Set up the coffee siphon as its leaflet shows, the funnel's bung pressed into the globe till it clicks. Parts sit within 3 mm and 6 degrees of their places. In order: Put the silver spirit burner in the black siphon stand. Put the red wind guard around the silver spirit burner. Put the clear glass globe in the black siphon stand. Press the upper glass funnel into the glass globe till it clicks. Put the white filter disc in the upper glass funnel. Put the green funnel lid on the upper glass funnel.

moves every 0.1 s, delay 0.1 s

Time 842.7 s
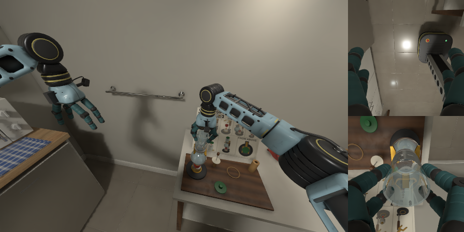C533 R534598354498600501402498520040t519473630i519528630m481527630r481474630e577557290 L418561336500600500598500481112t519566631i519434631m481434631r481566631e385534272

R501515499i502461481m502463482r502536483
R501515499t500525491i500461482r500537483
hold
R501512500
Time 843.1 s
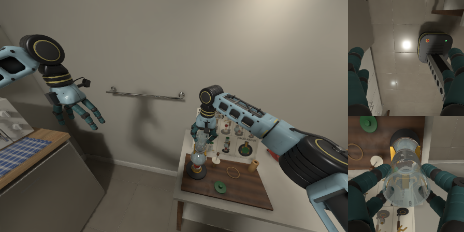C533 R534600354499600501402498520039t519473630i519528630m481527630r481474630e577557291 L418562336500600500598500481112t519566631i519434631m481434631r481566631e386534273

R501506500
R501501500
R501497499
R501495499
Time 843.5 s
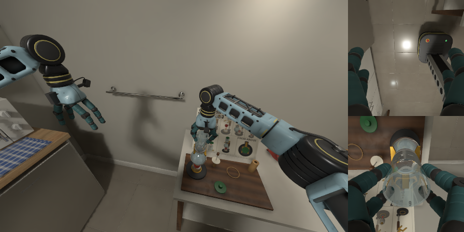C533 R534599354498600501402498520039t520473630i519528630m481527630r481474630e576556291 L418562336500600500598500481112t519566631i519434631m481434631r481566631e386534273

R501494499
R501494498
hold
hold
